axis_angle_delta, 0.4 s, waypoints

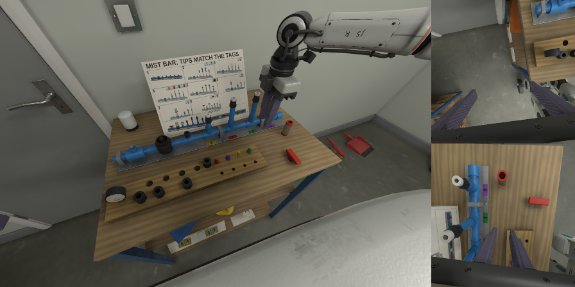R 476 -322 131, 1 -1 -100, -100 8 -1, 30. L 320 385 190, 0 0 -100, 0 -100 0, 128. Base. Head -18 49. Camera 144 -25 465, 63 -21 -75, -31 -95 0

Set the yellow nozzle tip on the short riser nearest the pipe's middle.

right position: -4.3 10.5 -6.2; rotation: 0.75 0.66 0.08 0.7
left position: 0.0 0.0 0.0
